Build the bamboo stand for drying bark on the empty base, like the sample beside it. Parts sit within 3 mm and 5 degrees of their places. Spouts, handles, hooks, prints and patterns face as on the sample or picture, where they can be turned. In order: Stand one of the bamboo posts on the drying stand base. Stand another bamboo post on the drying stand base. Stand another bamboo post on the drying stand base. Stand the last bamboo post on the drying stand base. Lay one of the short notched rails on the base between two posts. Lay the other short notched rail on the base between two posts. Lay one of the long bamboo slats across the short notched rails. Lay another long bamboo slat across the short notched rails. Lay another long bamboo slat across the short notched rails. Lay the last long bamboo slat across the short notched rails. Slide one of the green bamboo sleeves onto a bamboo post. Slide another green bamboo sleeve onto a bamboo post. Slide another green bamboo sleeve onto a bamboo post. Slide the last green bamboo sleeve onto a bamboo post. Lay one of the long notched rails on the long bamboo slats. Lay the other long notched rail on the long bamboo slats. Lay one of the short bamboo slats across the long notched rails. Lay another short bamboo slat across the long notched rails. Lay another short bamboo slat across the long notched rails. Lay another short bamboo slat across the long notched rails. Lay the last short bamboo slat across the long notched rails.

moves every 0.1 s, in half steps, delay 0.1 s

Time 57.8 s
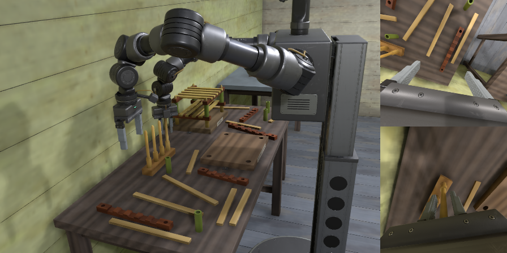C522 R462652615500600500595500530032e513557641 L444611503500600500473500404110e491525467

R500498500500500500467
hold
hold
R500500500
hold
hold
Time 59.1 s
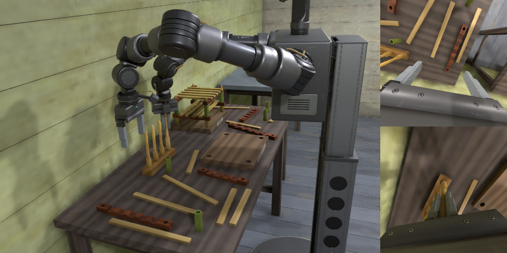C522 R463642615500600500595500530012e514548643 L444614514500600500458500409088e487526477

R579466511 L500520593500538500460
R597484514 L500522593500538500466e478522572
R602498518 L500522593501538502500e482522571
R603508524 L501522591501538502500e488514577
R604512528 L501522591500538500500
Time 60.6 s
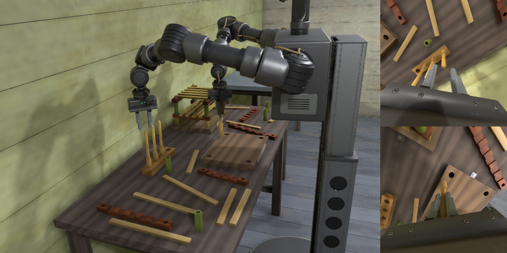C522 R531643647500600499595500530012e549547700 L444629574500600500404499471032e484539528

R522504524
hold
hold
hold
L500498500
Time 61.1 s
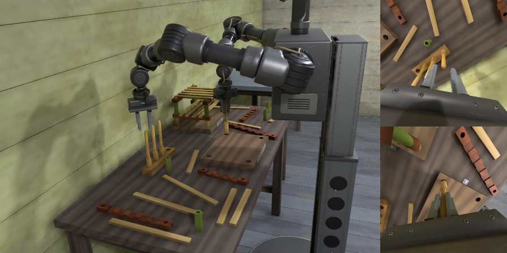C522 R535644651500600499595500530012e552547703 L444629573500600500404499470032e484539528

hold
R500502500 L500508500499500498500
R498506501500502500500 L502524499
R498510501 L502542499
R500512500 L501558497
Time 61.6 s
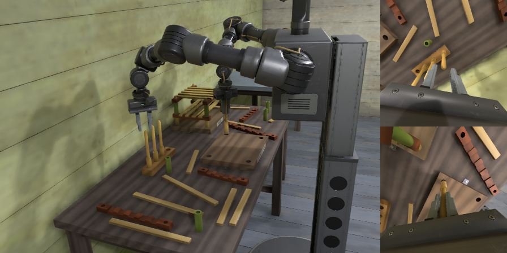C522 R534645652500600499596500529012e552548703 L444632573500600499404500470032e483542529

R502512499 L501566497
R500512500 L500566500e491558501
R500514500 L500558500
R500518500 L500546500
R500516500 L500530500
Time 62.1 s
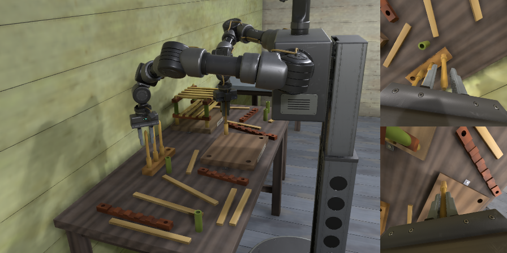C522 R534648652500600499596500529012e552551703 L444648573500600499405500470032e482555530

L500518500
L500508500
hold
hold
hold
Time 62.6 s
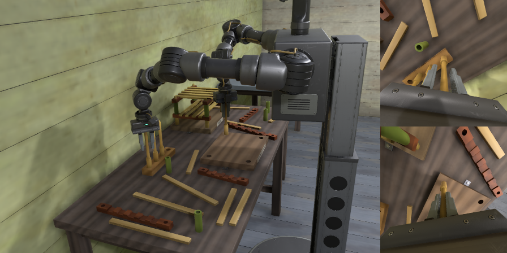C522 R534649652500600499596500529012e551551703 L444652573500600499405500470032e482557530

R500514500
R500522500
R500524500 L498500501
R500524500
hold
R500512500
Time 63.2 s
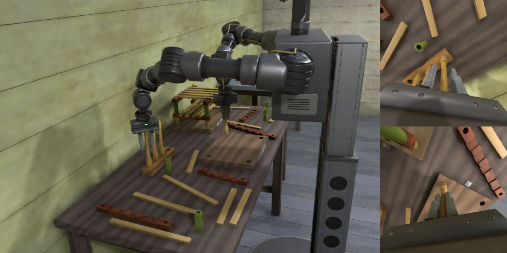C522 R535652651500600499596500529012e551554703 L444651573500600500405500470032e482557530

R500512500500500500500
hold
hold
R498504501
R498498501
hold
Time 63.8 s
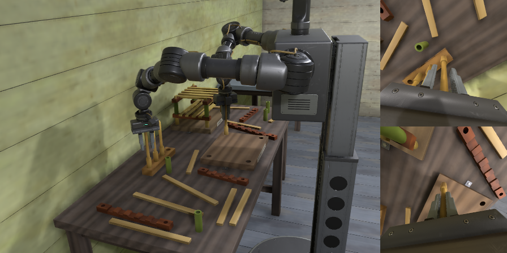C522 R534652651501600499596500529012e551554702 L444652573500600499404500470032e482557530

hold
hold
hold
R500498500501500502516 L500500500502502499468
hold
